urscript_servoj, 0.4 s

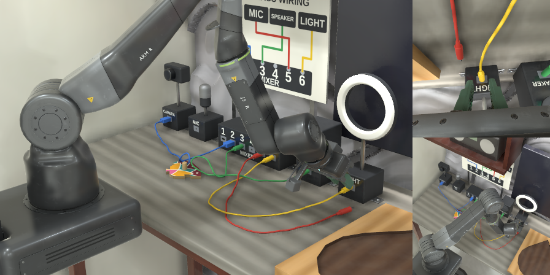R joints 34 59 98 -58 -28 28, 603 -300 62, 70 1 -71, -2 100 0, 26. Torso joints 467. Base. Camera -447 -1090 679, 59 72 -36, 76 -65 -3
servoj([0.5948, 1.0292, 1.7109, -1.0191, -0.4936, 0.4956])
rq_move(195)
set_torso([0.467])
set_base([0.000, 0.000, 0.0000])

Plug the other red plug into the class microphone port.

servoj([0.6361, 0.9922, 1.8227, -0.7636, -0.5595, 0.3048])
set_base([0.000, 0.000, -0.0002])
